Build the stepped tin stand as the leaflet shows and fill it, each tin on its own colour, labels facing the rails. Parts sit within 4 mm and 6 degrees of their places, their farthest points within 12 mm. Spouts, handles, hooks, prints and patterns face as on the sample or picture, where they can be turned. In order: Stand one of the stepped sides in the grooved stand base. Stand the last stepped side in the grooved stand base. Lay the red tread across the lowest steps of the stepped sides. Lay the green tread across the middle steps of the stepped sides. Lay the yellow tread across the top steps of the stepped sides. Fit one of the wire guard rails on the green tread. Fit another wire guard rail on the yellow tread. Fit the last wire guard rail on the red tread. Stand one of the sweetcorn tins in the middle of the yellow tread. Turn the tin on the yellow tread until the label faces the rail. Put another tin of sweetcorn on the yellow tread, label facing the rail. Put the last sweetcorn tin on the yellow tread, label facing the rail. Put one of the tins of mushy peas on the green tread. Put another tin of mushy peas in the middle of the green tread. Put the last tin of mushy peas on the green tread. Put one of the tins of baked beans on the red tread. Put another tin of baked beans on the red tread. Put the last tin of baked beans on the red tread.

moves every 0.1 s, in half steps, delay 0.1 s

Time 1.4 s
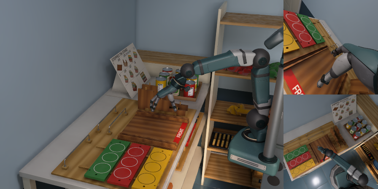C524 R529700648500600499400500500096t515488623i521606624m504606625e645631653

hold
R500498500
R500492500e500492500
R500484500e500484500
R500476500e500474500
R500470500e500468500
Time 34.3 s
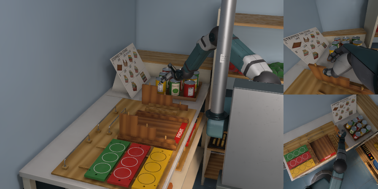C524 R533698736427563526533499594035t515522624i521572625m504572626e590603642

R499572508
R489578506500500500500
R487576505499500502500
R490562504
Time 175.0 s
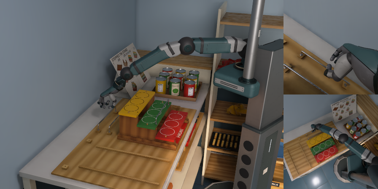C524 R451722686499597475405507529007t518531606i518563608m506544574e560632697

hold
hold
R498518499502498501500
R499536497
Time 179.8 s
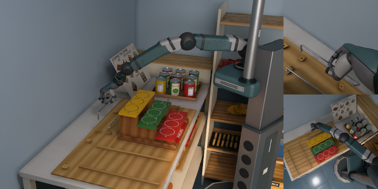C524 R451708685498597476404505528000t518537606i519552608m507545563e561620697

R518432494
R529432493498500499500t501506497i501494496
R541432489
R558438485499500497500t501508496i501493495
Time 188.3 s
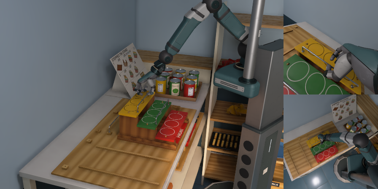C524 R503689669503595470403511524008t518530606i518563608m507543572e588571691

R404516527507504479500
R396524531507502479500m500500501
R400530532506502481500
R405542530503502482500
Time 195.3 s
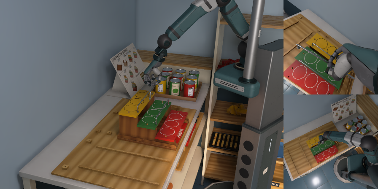C524 R523674662530591470411538527000t518538606i520553608m507545562e603560690

R596514466496500498500
R588526470496500498500
R579540470497500497500
R565554475497500497500
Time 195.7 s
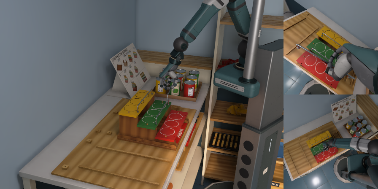C524 R542678656530590468412539526000t518538606i520553608m507545562e611556688

R547566481
R531572489
R516576494
R506576496500500500500
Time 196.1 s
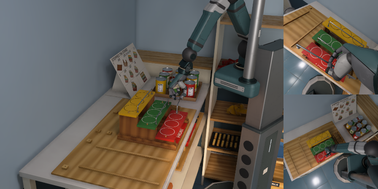C524 R551692652532589467412541525000t518538606i520553608m507545562e604561683

R501574498
R500568500
R502558501
R501534503
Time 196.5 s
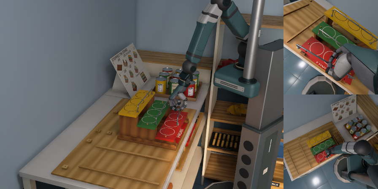C524 R551707652532589467412541525000t518538606i520553608m507545562e593570679

hold
hold
hold
R501500503499506497500
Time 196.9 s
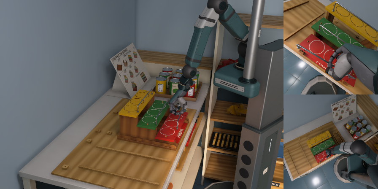C524 R551710652532589467412541525000t518538606i520553608m507545562e592571678

R501500507498512495500
R502500510498514495500
R504500510498512495500
R504504506500508496500
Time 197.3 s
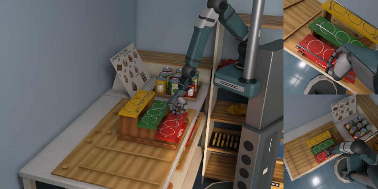C524 R552710653531588463416543531000t518538606i520553608m507545562e592571679

R501508503
R500512500
R499512497
R500514496
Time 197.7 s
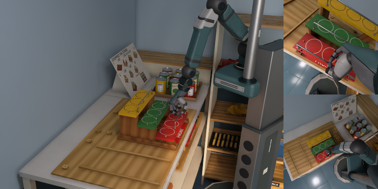C524 R552712653532587462417545534000t518538606i520553608m507545562e590572678

R500514496
R498514495
R498514495
hold
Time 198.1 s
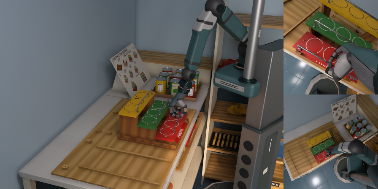C524 R552715652532587462417545533000t518537606i520553608m507545562e588575677

hold
hold
R503504499t503511493i501490494
R503508499
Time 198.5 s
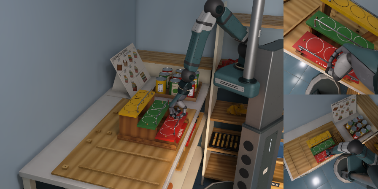C524 R552716652532587462417545533000t518537606i520553608m507545562e588575677

R503512497
R503516497500500500500
R503520497
R501522498i502492495
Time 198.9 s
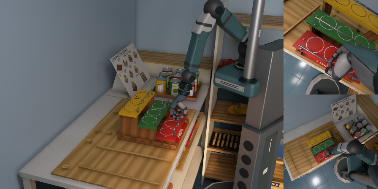C524 R552718652532587462417545533000t519537605i519552607m507545562e587576676

hold
R501514498t500511495i502492496
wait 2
R501508498
R501504498500500500500
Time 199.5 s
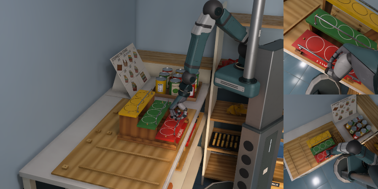C524 R552718652531587462417545533000t519536605i520550605m507545562e586577676

R500500500
R500496500
hold
hold
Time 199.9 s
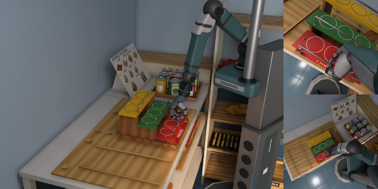C524 R552718652531587462417544533000t518537606i519551607m507545562e587576676

hold
R500496500
hold
R500496500
hold
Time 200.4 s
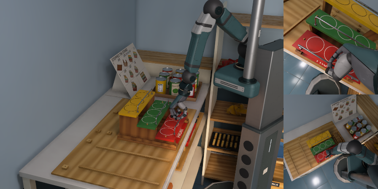C524 R552717652531587462417545533000t518537606i519551607m507545562e587576676

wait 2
R501502498
R501504498
R499508497
R498512499
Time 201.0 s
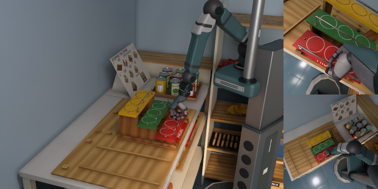C524 R552718651531587462417545533000t518537606i519551607m507545562e587577676

R498514499
R501516498
R501512498
hold
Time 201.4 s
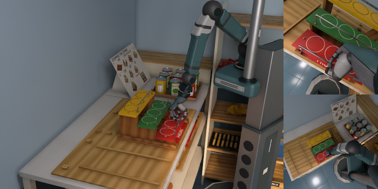C524 R552720651531587462417544533000t518536605i520550606m507545562e586578675

hold
R501508498t501506498i501496498
R500504500500500500500t500501500i500500501
R500502500t500498500i500502500
R501500498t500496500i499504500
R502496501t499494500i498511500m500499503
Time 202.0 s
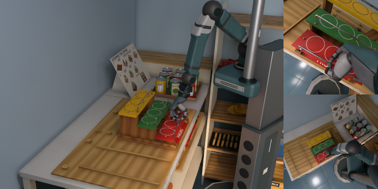C524 R552719651531587462417544533000t518535605i520551606m507545562e586578675

R502486501t499493501i498511501m500498507
R500464500t500499501m500499506
R499442502t500502501i500503501m500500506
R500418506500502500500m500500505
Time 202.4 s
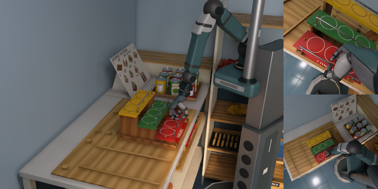C524 R552714651531587462417544533009t518529606i518563607m507544569e590572677

R500406515i500500501m499500505
R497420549503504497500
R492446583506508496500
R489472606507510494500
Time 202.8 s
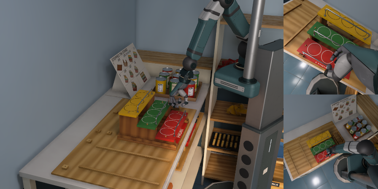C524 R552697658530587462418544536007t518531606i518563608m506544574e602561687

R488486612507510494500
R489496615507508494500
R488502618507508494500
R487504620505510493500
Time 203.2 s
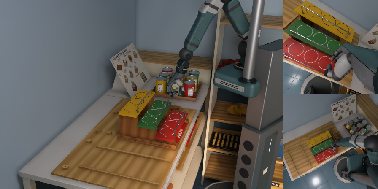C524 R550695681531588464422545544007t518531606i518563608m506544574e602560697

R487504620505510493500
R487504620505510493500
R490506619503510493500
R489506621503508493500
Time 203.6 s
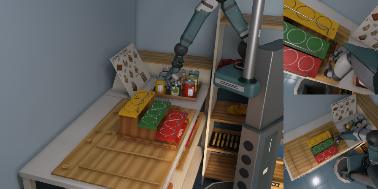C524 R547695705533587464428548551007t518531606i518563608m506544574e600562707

R489506621503508493500
R487504620500510494500
R488504618500510494500
R490504619500510494500
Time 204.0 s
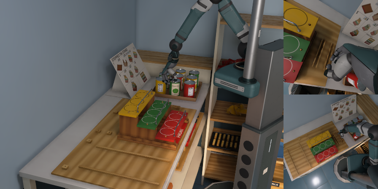C524 R545696729535586463435551556007t518531606i518563608m506544574e597566719

R490504619499508493500
R488504618499508493500
R489504616498510495500
R489504615498510495500
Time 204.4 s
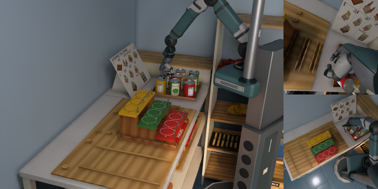C524 R543696753537583459442555560007t518531606i518563608m506544574e594572732

R489504615498510495500
R489504616498510495500
R488504612497508497500
R491502594497506497500
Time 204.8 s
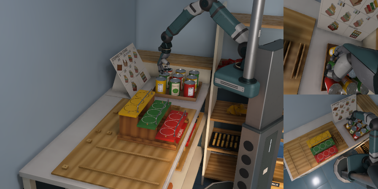C524 R540697777537581454448559562007t518531606i518563608m506544574e592583744

R493502569497506497500
R495500537
R497500512
hold
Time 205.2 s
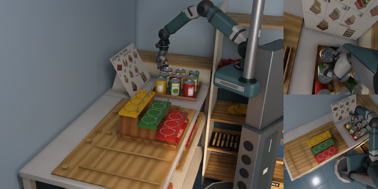C524 R539697790537579452452561563007t518531606i518563608m506544574e591589749

hold
hold
hold
hold
hold
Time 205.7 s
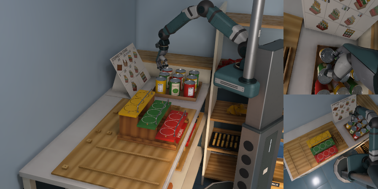C524 R539697789537579452452561563007t518531606i518563608m506544574e591589749

Rt500499501i499501502m500500501
Rt500492509i499509511m500501511
Rt501480517i499524517m499509532
Rt500469516i502535513m498538547
Rt499470509i504531504m498559537
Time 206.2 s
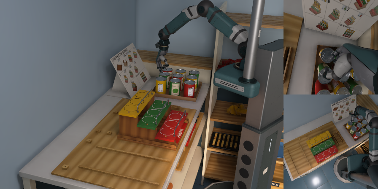C524 R539697789537579452452561563045t518511623i517589626m505554609e591589749

Rt498477500i504515498m499551516
Rt497487498i503505499m500527502
Rm501510499
hold
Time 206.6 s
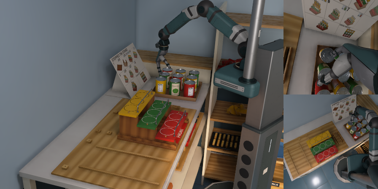C524 R539697789537579452452561563096t515488623i521604625m504605626e591589749

hold
hold
Rt505499500i501511495m500514496
Ri502508496m500516495
Rt504500500i502508496m500516494
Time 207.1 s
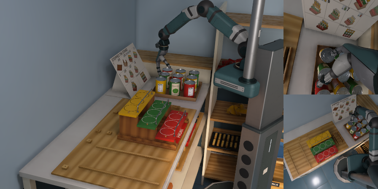C524 R539697789537579452452561563096t519487623i522613621m504618622e591589749

Ri502510494m500515493
Ri501512493m500512495
Ri501512492m500508496
Ri501512491m500506497
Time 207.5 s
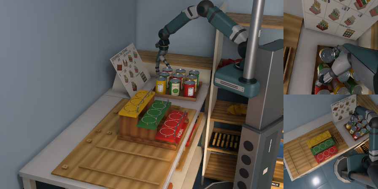C524 R539697789537579452452561563096t520487623i524625614m504633615e591589749

Ri501511491m500505498
Ri501510491m500504499
Rm500504499
Rm500504498
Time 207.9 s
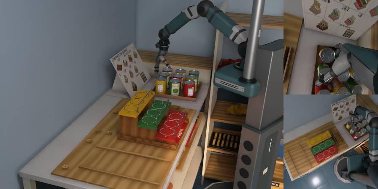C524 R539697789537579452452561563096t520487623i526638603m504639613e591589749

Rm500505497
R498504499m500504497
R498520499m500503498
R498540499
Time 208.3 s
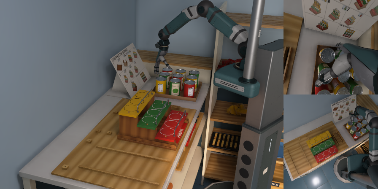C524 R539699789537579452452561563096t520487623i526639602m504645610e591590750

R498556499
R498562499
R500564500
R500560500
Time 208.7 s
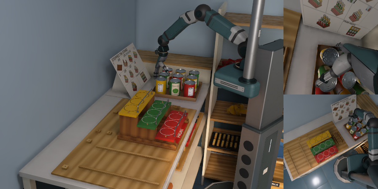C524 R539711789537579452452561563096t520487623i526639602m504645609e588597752

R501546498
R503532497
R503516497
hold
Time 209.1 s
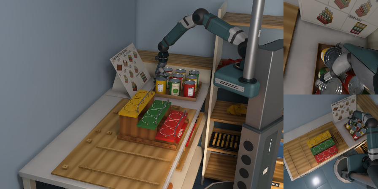C524 R539719789537579452452561563096t520487623i526639602m504645609e586601753

hold
R500500500
Rt500507501i499494506m500493505
Rt498510502i498495505m500490507
Rt497523504i499495505m500490506
Rt499534504i499495505m500494504
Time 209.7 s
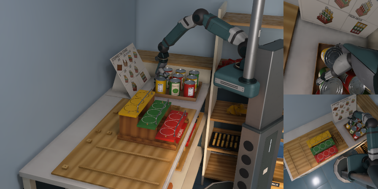C524 R539719789537579452452561563096t519495624i524634607m504638615e586601753

Rt502534502i499494505
Rt504534498i499492507
Rt502524496i499490507
Rt504523495i499490507
